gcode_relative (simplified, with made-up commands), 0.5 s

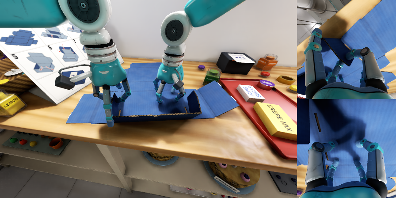R 473 -70 15, 1 1 -100, 66 75 1, 62, tips 0 -38 123, 38 0 123, 0 38 123, -38 0 123. L 391 96 58, -2 -1 -100, -7 100 -1, 0, tips 0 6 110, 76 0 122, 0 -5 112, -80 0 120. Base. Head 0 41. Camera 157 0 273, 75 0 -66, 0 -100 0

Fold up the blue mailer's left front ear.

T1 G91 G1 X0.0 Y0.0 Z0.0 A0.0 B0.0 C0.0 S61.4
T2 G91 G1 X9.2 Y0.9 Z-7.3
T2 M100 (middle) 0.0 0.3 -1.1
